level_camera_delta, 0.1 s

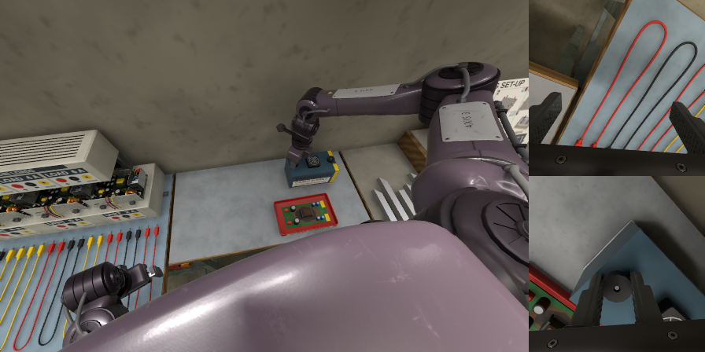R 123 631 456, -3 100 3, 53 -1 85, 27. L -355 617 23, -18 98 3, -83 -13 -55, 110. Base. Camera 749, 0 85 53, 100 0 0

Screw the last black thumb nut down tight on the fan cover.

R500500500500554501491 L500499500 B500500500
